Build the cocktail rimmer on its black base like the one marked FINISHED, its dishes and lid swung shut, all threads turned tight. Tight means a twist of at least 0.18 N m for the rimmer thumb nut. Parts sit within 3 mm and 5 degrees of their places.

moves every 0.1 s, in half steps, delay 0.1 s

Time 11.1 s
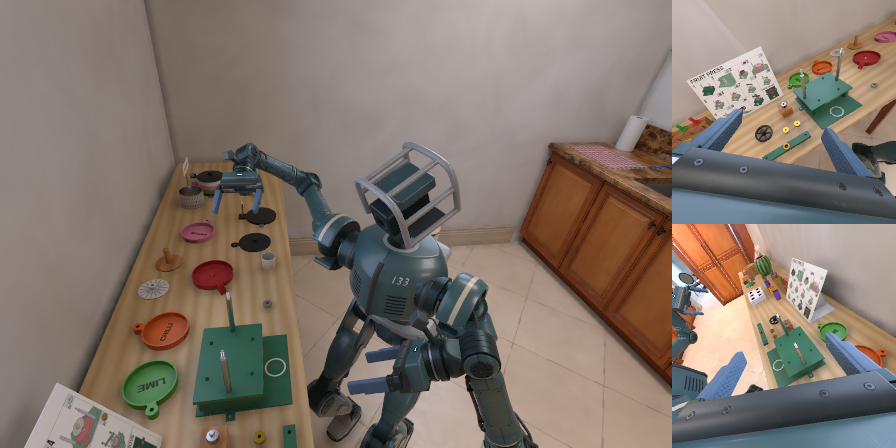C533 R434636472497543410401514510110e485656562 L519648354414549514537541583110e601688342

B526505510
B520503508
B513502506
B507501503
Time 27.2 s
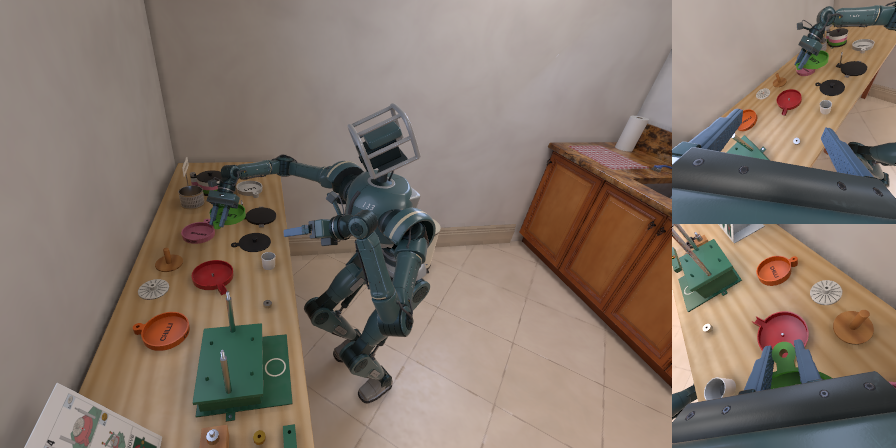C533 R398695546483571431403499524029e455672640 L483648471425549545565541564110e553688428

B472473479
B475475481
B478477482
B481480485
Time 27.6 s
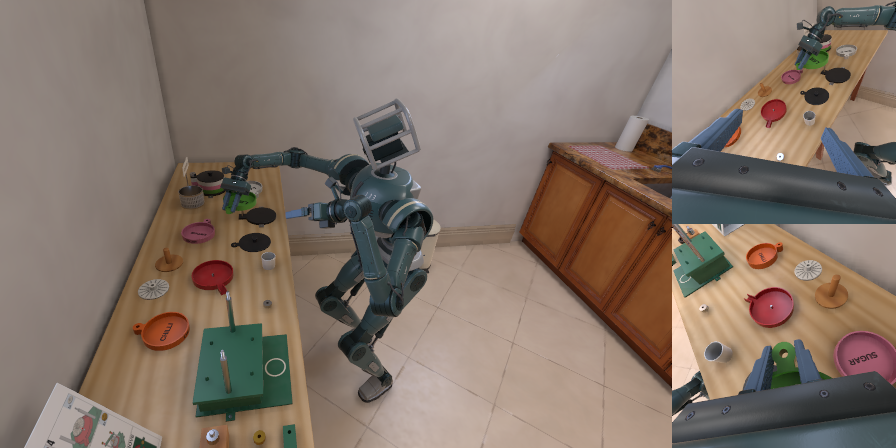C533 R403695573478571433405499530029e465672664 L483648493428549550569541560110e550688446

R500500500 B484484487
B486487489
B489489492
B493492495
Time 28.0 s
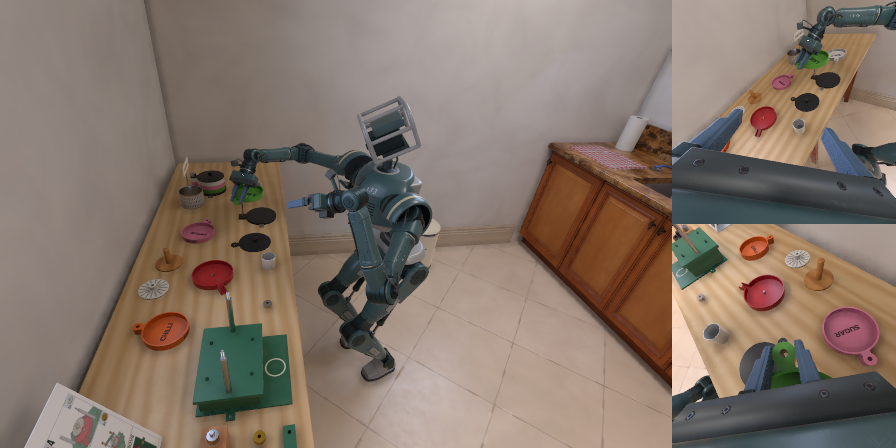C533 R407695590475571434406499534029e473672678 L483648507430549553571541557110e548688456

B497496497
hold
B501497500
B502493500
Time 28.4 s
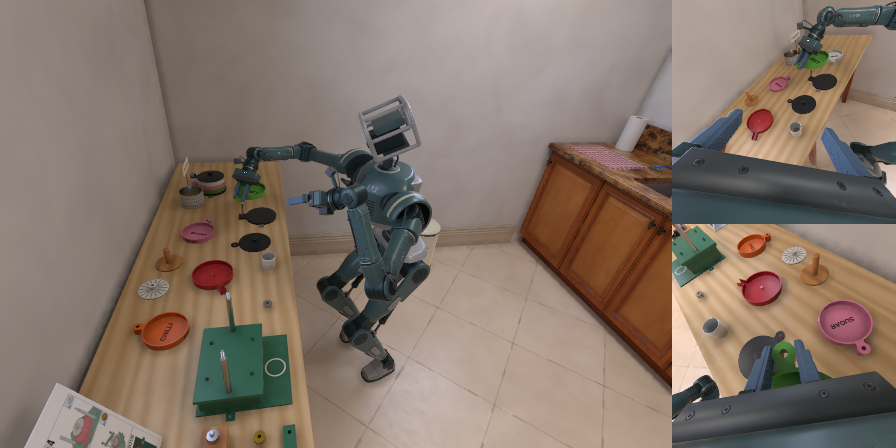C533 R408695594475571434406499535029e475672681 L483648510431549553572541556110e548688459

B503489500
B504486500
B506483500
B507480500
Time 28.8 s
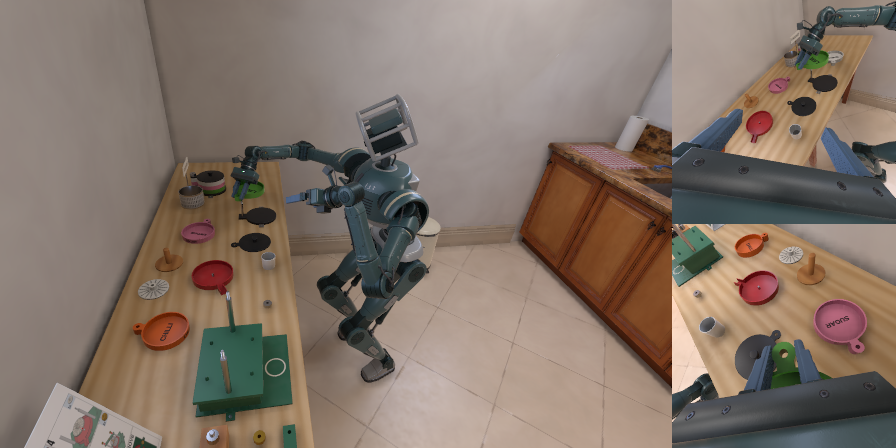C533 R405695597475571434406499535029e472672685 L481648513431549553572541556110e545688463

B508477500
B508474500
B509471500
B510469500
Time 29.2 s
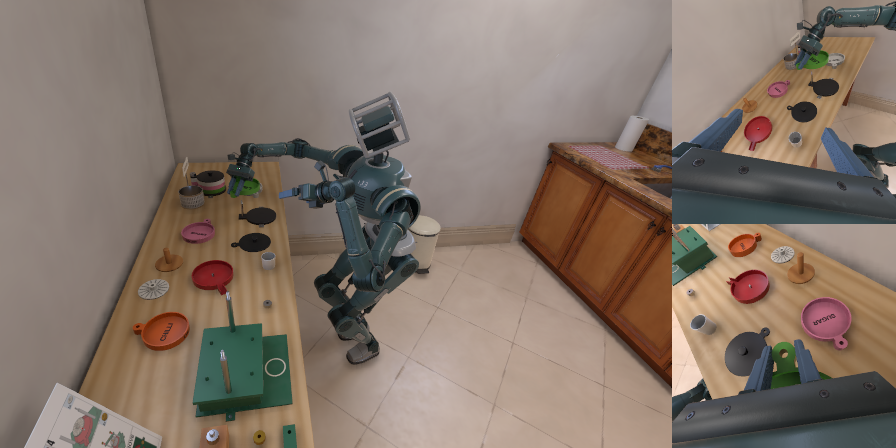C533 R398695605475571434406499535029e465672692 L474648521431549553572541556110e538688470

B511467500
B512466500
B512464500
B512462500
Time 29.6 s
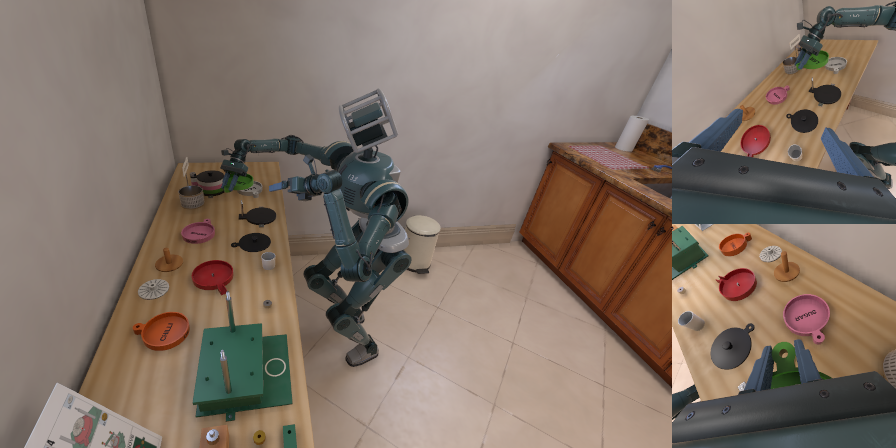C533 R388695616475571434406499535029e455672704 L464648533431549553572541556110e528688482

B513461500
B513462500
B513462500
B513462500
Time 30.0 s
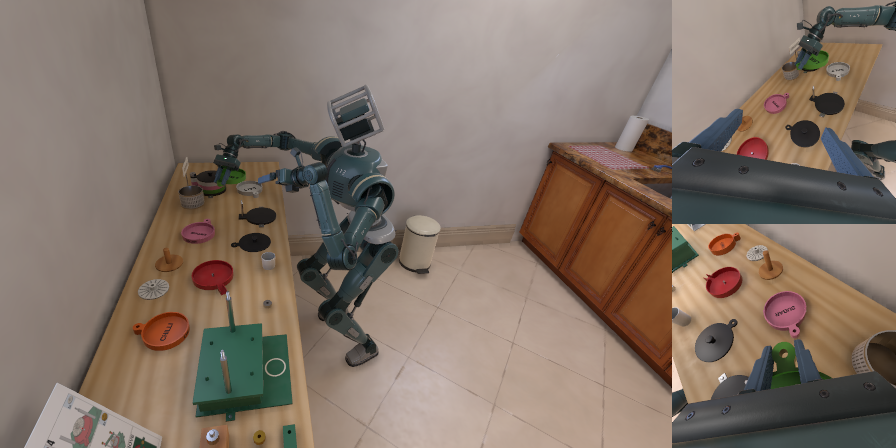C533 R376695630475571434406499535029e444672717 L452648546431549553572541556110e517688495

B513461500
B512462500
B512464500
B511466500
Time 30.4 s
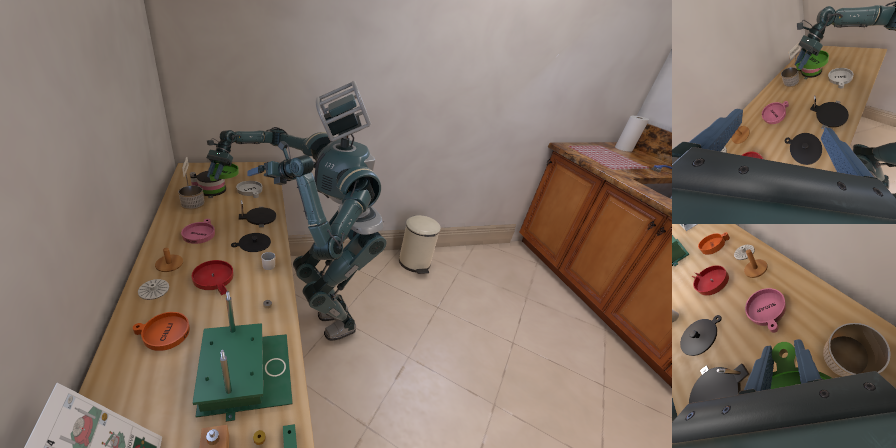C533 R365695643475571434406499535029e432672730 L440648559431549553572541556110e505688508

B511468500
B510469500
B509471500
B508474500
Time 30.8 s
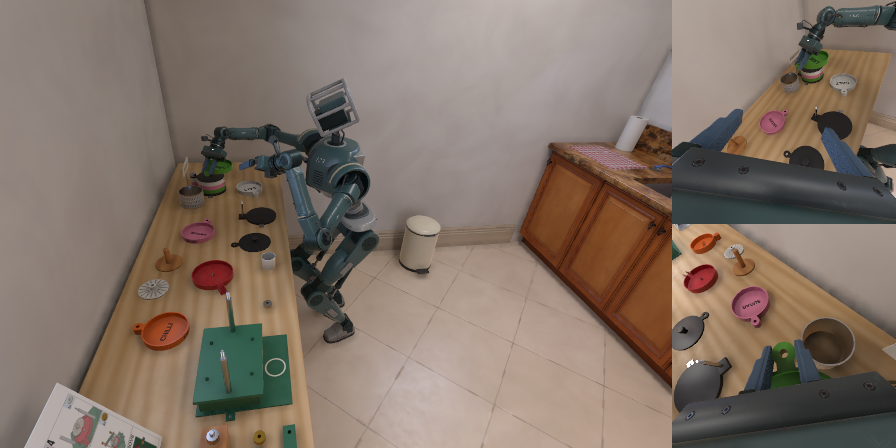C533 R355695654475571434406499535029e422672742 L431648571431549553572541556110e495688520

B508478500
B507481500
B506484500
B504487500
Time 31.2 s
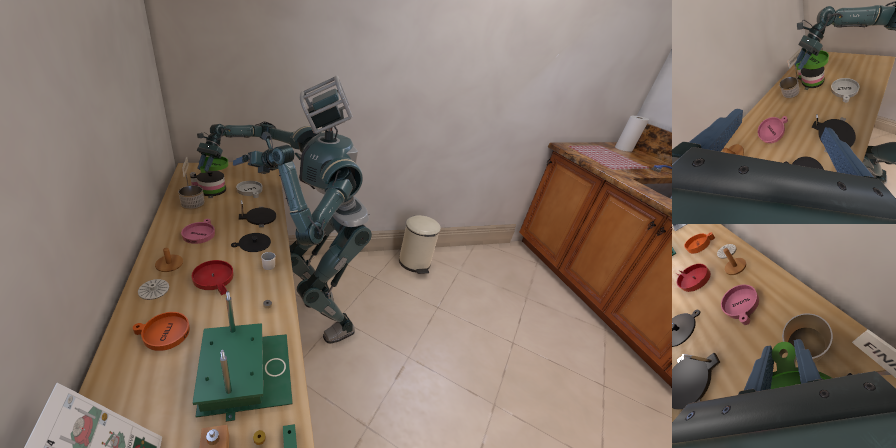C533 R348695663475571434406499535029e415672750 L424648579431549553572541556110e488688528

B503490500
B502493500
hold
hold
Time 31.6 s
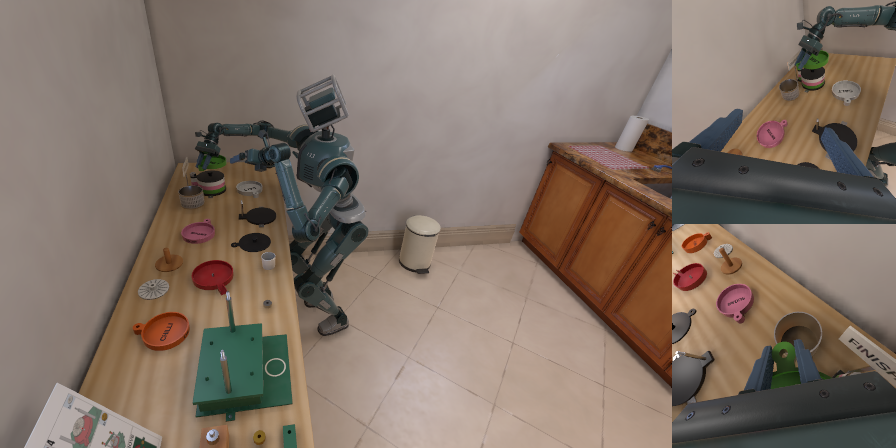C533 R345695666475571434406499535029e412672754 L420648583431549553572541556110e485688531

hold
R512502492500504500500
R524506485500510500500
R543508473500518500500
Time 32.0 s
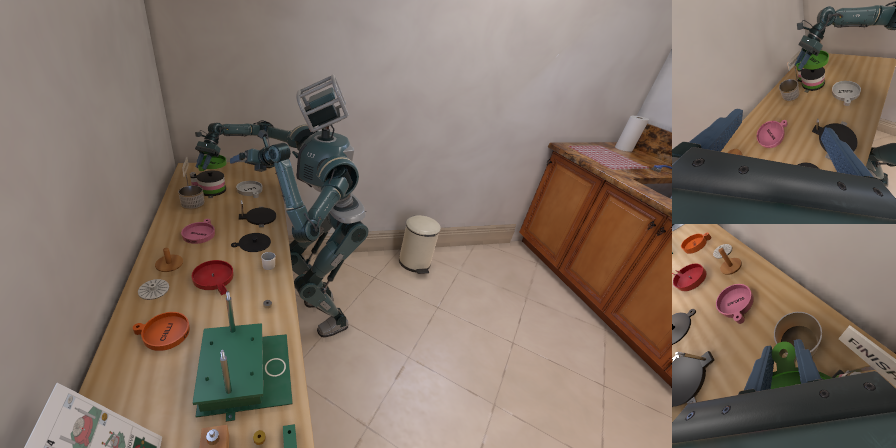C533 R346695666474571434407499536029e412672754 L420648583431549553572541556110e485688531

R559510462500524500500
R569514454502530500500
R575516452502532498500
R578516450500532498500
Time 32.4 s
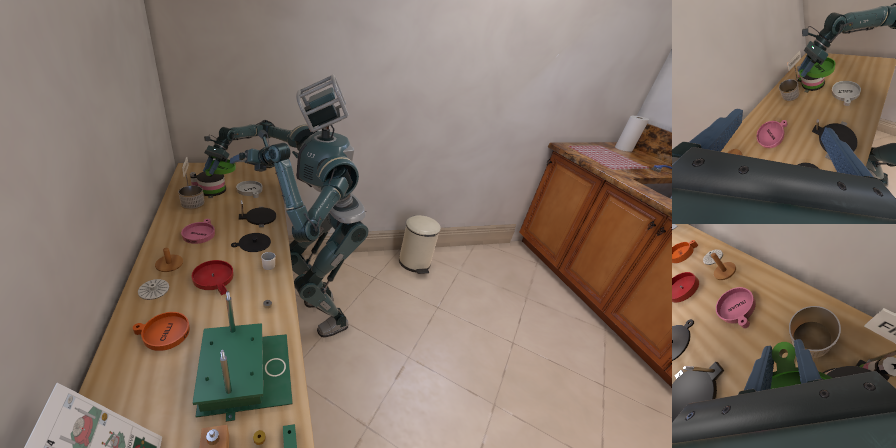C533 R357697658463571440414499552029e414671756 L420648583431549553572541556110e485688532

R576516450500532498500
R576518450500534498500
R577516452500534500500
R577516452500534500500
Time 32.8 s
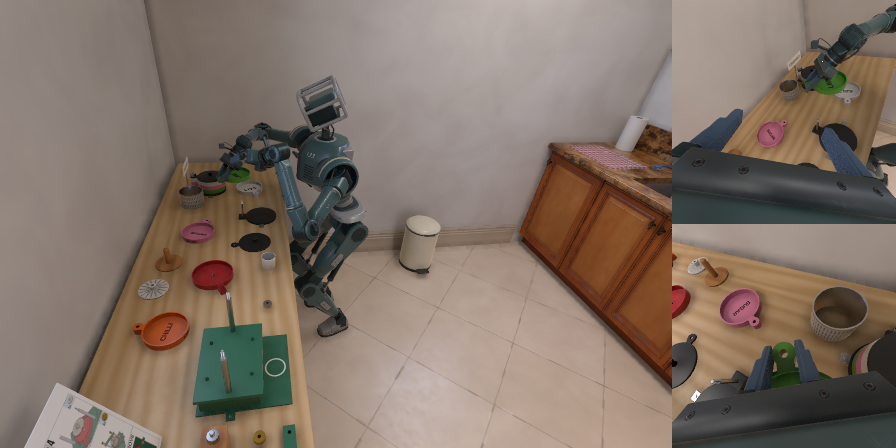C533 R374701647450571451429499571029e408673748 L420648583431549553572541556110e485688532

R577516452500534500500e450514387
R579516452500534498500
R579514452500534498500e464500361
R579516452500534498500e475476351
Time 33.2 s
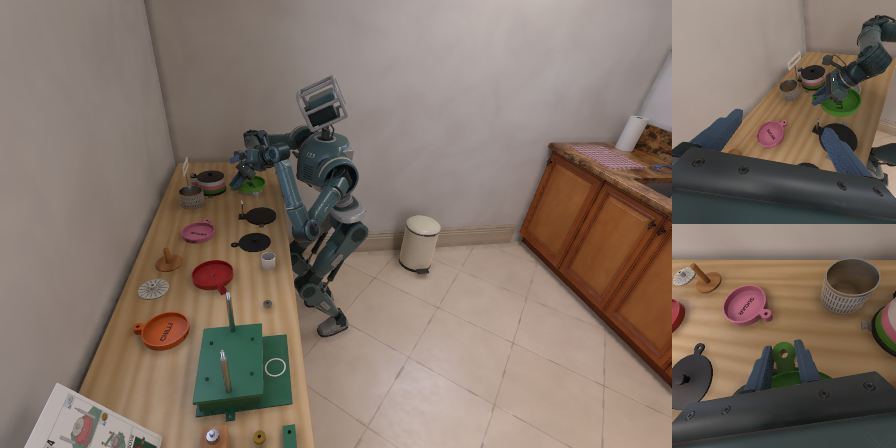C533 R389704637440570462446499584029e398677725 L420648583431549553572541556110e485688532

R579516454502532500500e489460348
R575516456502530500500e506462356
R567514460500528498500e520464371
R549510470500520498500e519474411
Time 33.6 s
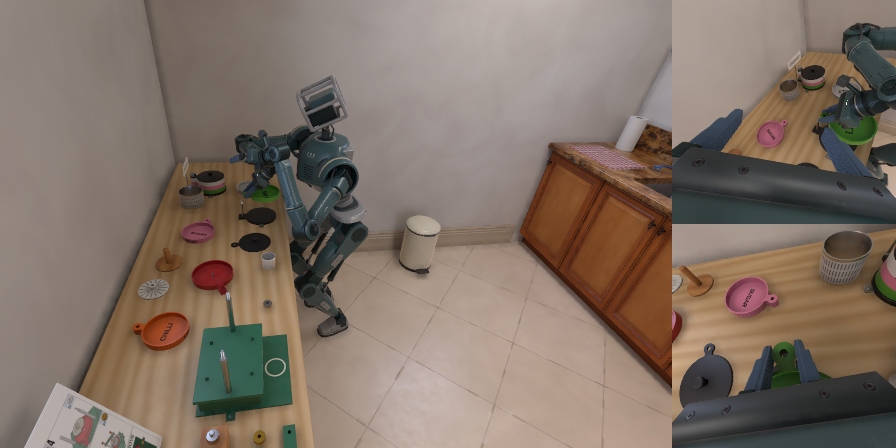C533 R406707627432570478468499595029e396671693 L420648583431549553572541556110e485688532

R529504483500512498500e516478445
R516502492500506498500e509482474
R508502496e506486486
R502500498500502500500e502492496
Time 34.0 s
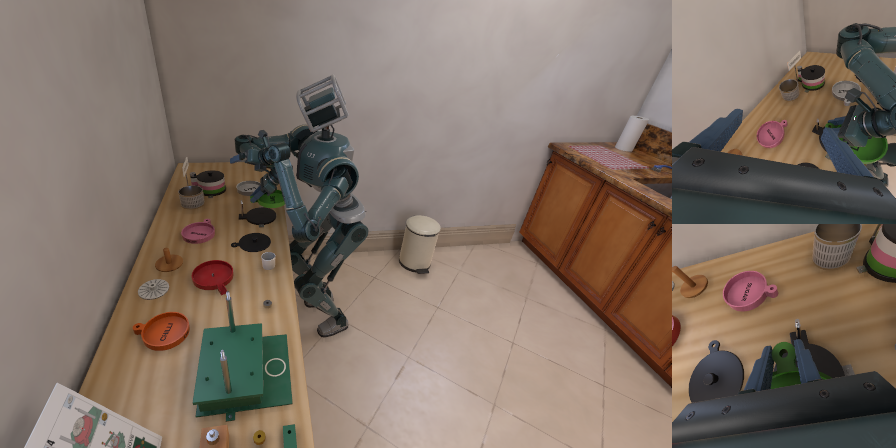C533 R416709621430571488482499598029e399666679 L420648583431549553572541556110e485688532

R500500500e500498498
hold
hold
hold
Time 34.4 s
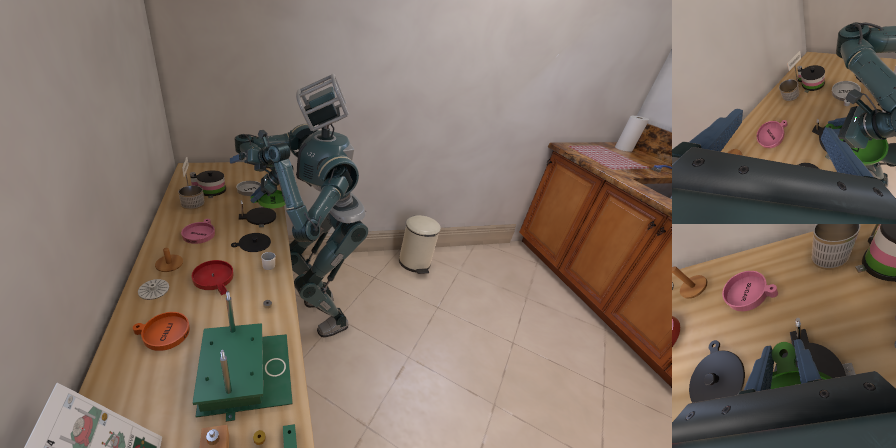C533 R416709621430570488483499599029e399665678 L420648583431549553572541556110e485688532

hold
R486500504e496480512
R470500509e493462526
R452500513e491452540
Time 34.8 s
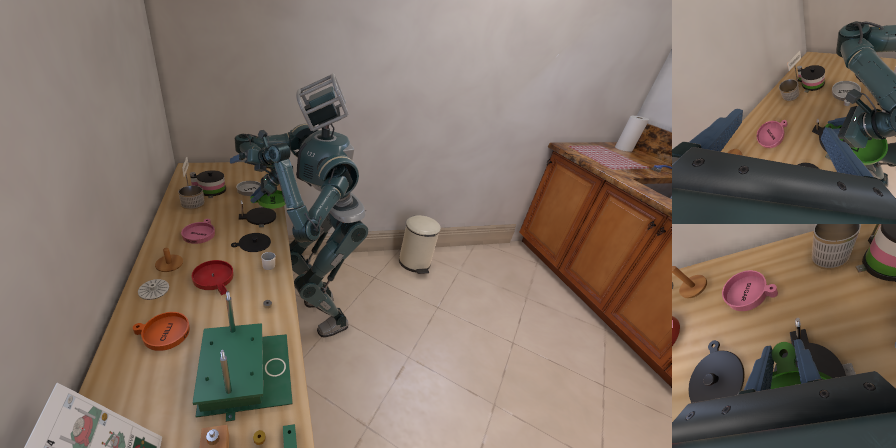C533 R415710621430570488483499598029e399663679 L420648583431549553572541556110e486688532

R442502516e490444552
R442502516498500498500e496448548
R452504513e495472542
R472508509e497492524
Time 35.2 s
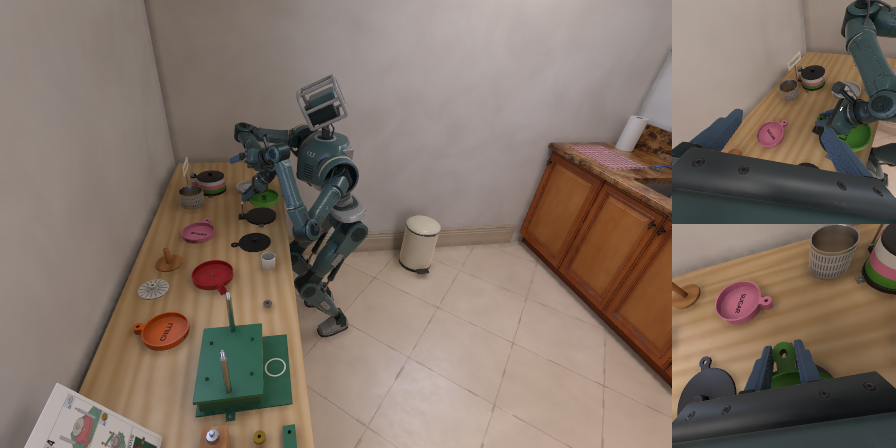C533 R404710624430571488483500599029e397652688 L420648583431549553572541556110e486688532

R492514502e498506504
R500516500
R502522500
R500534500
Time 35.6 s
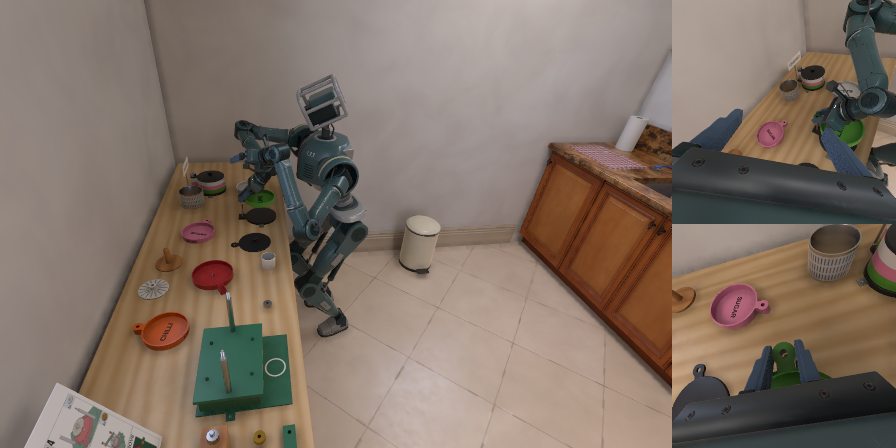C533 R400712626430571488483500599029e397652691 L420648583431549553572541556110e486688532

R502546500
R502552500
R500554500
R500554500
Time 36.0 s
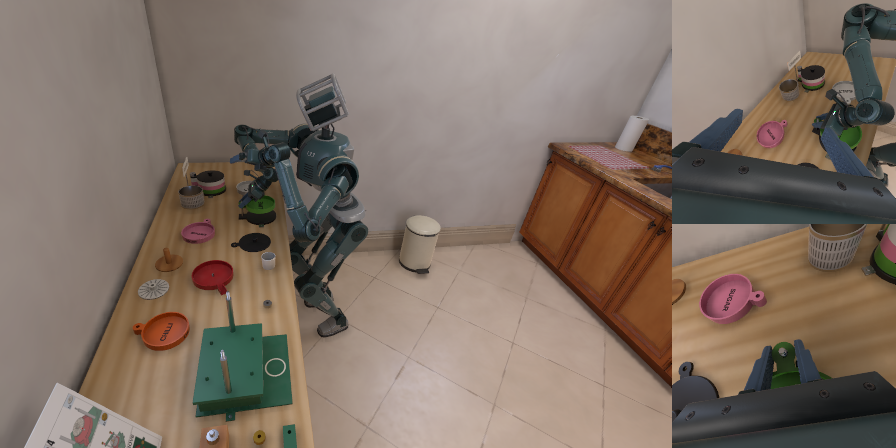C533 R400722626430571488483500599029e396658689 L420648583431549553572541556110e486688532

R502550500
R502538500e502516490
R500524500
R500510500
